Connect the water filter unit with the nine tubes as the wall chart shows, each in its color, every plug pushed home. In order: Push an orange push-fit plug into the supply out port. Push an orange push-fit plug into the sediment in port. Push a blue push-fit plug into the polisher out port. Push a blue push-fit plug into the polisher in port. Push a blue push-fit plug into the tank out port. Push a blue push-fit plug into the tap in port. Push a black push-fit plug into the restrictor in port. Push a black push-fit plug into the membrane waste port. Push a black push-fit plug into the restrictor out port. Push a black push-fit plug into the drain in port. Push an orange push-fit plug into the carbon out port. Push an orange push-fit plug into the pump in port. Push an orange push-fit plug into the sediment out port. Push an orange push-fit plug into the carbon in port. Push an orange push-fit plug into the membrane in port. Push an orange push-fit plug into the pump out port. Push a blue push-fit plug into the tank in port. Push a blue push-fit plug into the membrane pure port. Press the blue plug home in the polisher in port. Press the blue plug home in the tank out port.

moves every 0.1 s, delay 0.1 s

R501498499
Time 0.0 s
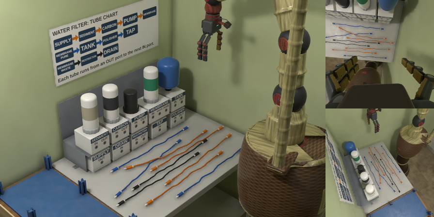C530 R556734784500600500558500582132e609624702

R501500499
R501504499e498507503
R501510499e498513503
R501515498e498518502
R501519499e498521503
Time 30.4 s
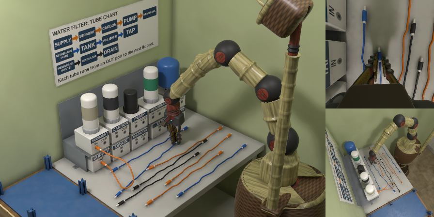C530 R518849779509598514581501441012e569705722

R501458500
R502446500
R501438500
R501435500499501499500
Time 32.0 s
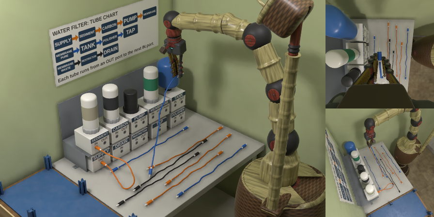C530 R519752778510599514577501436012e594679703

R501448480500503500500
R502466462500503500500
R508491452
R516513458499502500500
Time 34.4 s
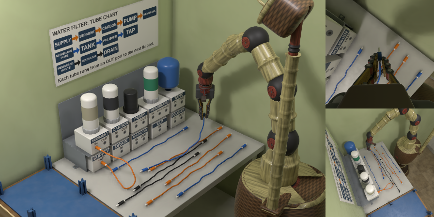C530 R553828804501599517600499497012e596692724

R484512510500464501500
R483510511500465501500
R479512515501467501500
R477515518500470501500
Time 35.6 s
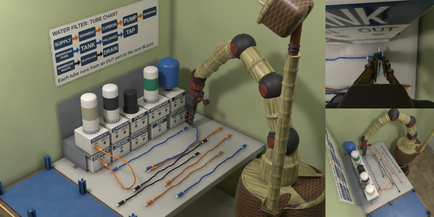C530 R537842817487598512569500572012e587706740

R499499499
hold
hold
hold
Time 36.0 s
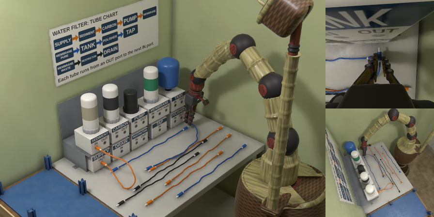C530 R536843817487598512569500572012e587706740

R496496503501499500500
R493494507
R492495508500499499500
R493497507
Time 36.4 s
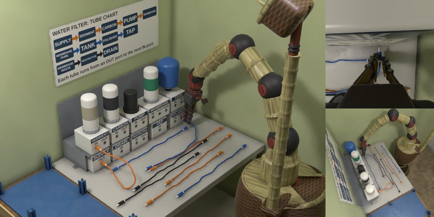C530 R534842819487598512568500573012e586706741

R493498506501500500500
R493497506502500502500
R490495508502500503500
R488494510503500503500
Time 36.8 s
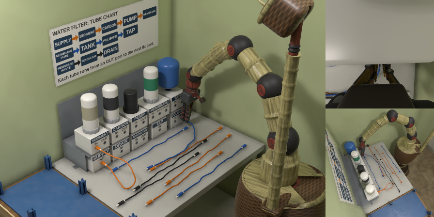C530 R532842822487598512568500573012e585708743

R486493512504500504500
R484492515505499505500
R486492513
R487492512
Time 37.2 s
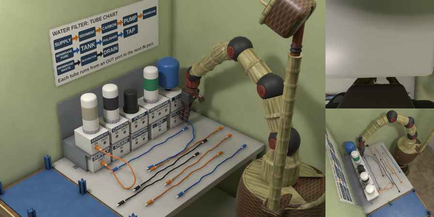C530 R531842823487598512568500573012e584710744

R492494507504500503500
R497496501502500501500
R500497497501500500500
R503498494500500500500
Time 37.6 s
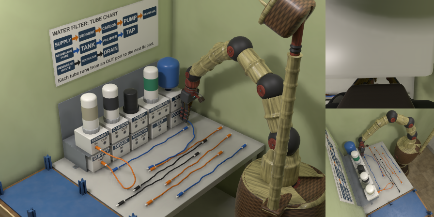C530 R531842823487598512568500573012e584710744

R503498494
hold
hold
R503498494499499500510
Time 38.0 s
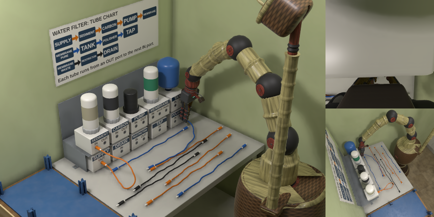C530 R531842823487598513568499573012e584709743

R503498494499499500508
hold
hold
hold
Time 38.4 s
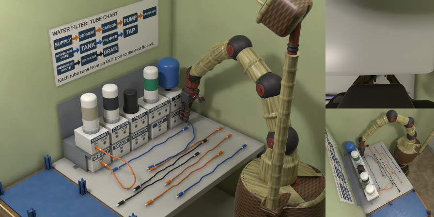C530 R531842822487598512568500573016e585708743

hold
R503494498
R507486493500501500500
R511477487500506500500
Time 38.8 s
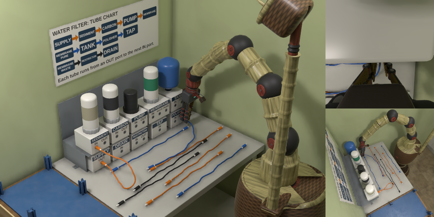C530 R533841821487598512568500573020e585708742

R512472483500515500500
R509475485500524499500
R503484489500530499500
R498493493500533499500
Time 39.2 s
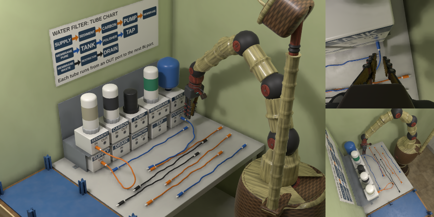C530 R537831815491598515584500554020e589700735

R496497496500534500500
R496498497500535500500
R496499497500534500500
R496500498500534500500
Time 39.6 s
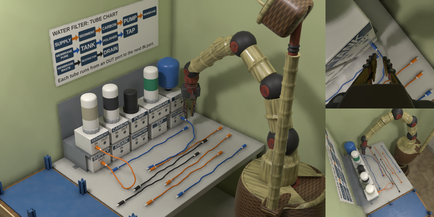C530 R535830814499598517600500506020e586700732

R496501499501534500500
R496502499501534500500
R497502499500533500500
R497502500500530500500
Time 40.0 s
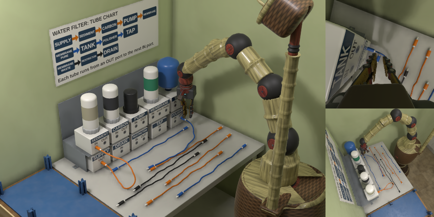C530 R533831814508598516591500458020e582703734

R497502500500525500500
R499501499500517500500
R500499499
hold
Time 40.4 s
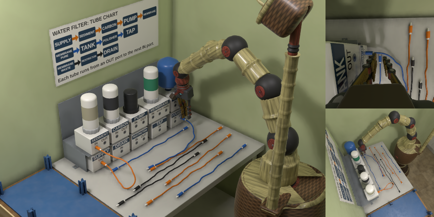C530 R532833814512598513573499432020e579706736

hold
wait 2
R501499498
hold
R501498499
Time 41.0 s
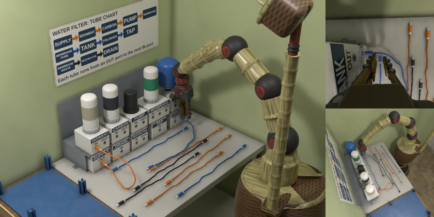C530 R532833814512598513574500432020e579706736

hold
R501498499
R500500498
R495506493
R490514488501501501500
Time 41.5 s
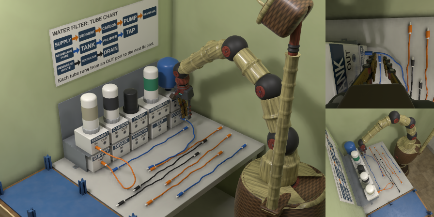C530 R532833814512598513574500432020e579706736

R490522488
R494525492
R498524496500500500500
R500520498
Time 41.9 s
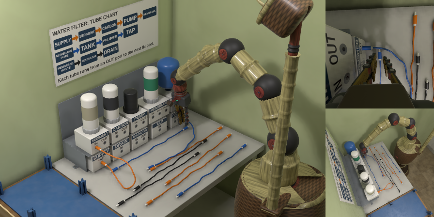C530 R528842810512598513573501432020e575710737

R500514499
R500509499
R501504499
hold
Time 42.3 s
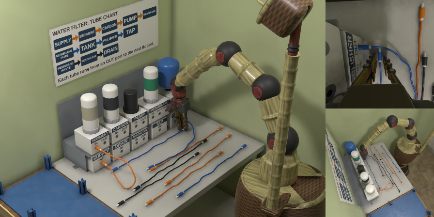C530 R528849810512598513573500432020e573713739

hold
R501501499500500500480
hold
hold
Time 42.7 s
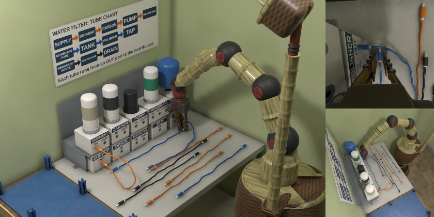C530 R528849810511598513573501432020e573713739

hold
hold
R502501498
hold
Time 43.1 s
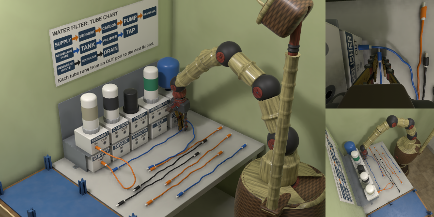C530 R528849810511598514573501431013e573713739

hold
hold
hold
hold
